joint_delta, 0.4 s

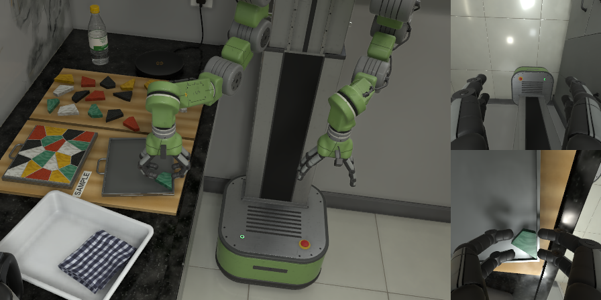R joints 24 -9 62 61 118 150 -5, 466 -372 38, 0 0 -100, -16 99 0, 35, tips 19 -25 131, 18 26 131, -18 26 131, -18 -26 131. L joints -22 -41 80 71 124 143 -124, 381 77 26, 0 0 -100, 0 -100 0, 126, tips 18 74 147, 18 -74 147, -18 -74 147, -18 74 147. Torso joints 694. Base. Camera 1406 -172 978, -75 -3 -66, -10 99 7

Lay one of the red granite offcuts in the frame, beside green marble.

R596423573524453553490505t500497500i500503500m500503500r500497500 B500500500
